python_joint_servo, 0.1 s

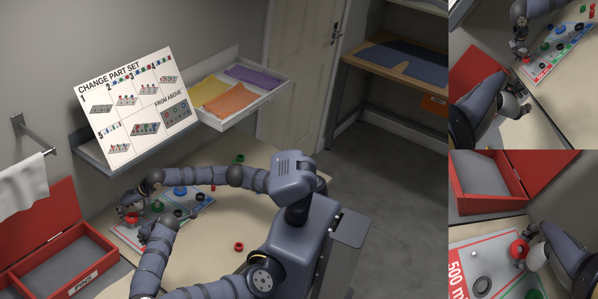R joints 72 10 -66 62 52 -64 21, 696 5 65, 0 0 -100, 89 46 0, 43, tips 15 16 124, 24 75 125, 6 74 125, -10 43 56, -22 42 51. L joints 117 57 -107 130 76 -61 54, 460 150 188, 0 0 -100, -91 42 0, 21, tips 16 -29 124, 21 -65 125, 4 -64 125, -13 -65 122, -27 -67 109. Torso joints 619. Base. Camera -209 986 1431, 36 -70 -62, -87 -49 4
right.servo_j([1.248, 0.181, -1.156, 1.086, 0.906, -1.109, 0.366])
right.gripper.move(0.043)
right.move_thumb(0.015, 0.016, 0.124)
right.move_index(0.024, 0.075, 0.125)
right.move_middle(0.006, 0.074, 0.125)
right.move_ring(-0.010, 0.043, 0.056)
right.move_little(-0.022, 0.042, 0.051)
left.servo_j([2.037, 0.998, -1.862, 2.265, 1.322, -1.064, 0.935])
left.gripper.move(0.021)
left.move_thumb(0.016, -0.029, 0.124)
left.move_index(0.021, -0.065, 0.125)
left.move_middle(0.004, -0.064, 0.125)
left.move_ring(-0.013, -0.065, 0.122)
left.move_little(-0.027, -0.067, 0.109)
torso.move(0.619)
base.move(0.000, 0.000, 0.000)

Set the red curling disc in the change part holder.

right.servo_j([1.244, 0.183, -1.180, 1.078, 0.911, -1.082, 0.372])
right.gripper.move(0.029)
right.move_thumb(0.018, 0.049, 0.116)
right.move_index(0.022, 0.058, 0.121)
right.move_middle(0.005, 0.058, 0.120)
right.move_little(-0.021, 0.042, 0.051)
left.servo_j([2.035, 0.998, -1.864, 2.266, 1.318, -1.062, 0.937])
left.move_thumb(0.015, -0.029, 0.124)
left.move_middle(0.004, -0.065, 0.125)
left.move_little(-0.028, -0.068, 0.109)
torso.move(0.620)
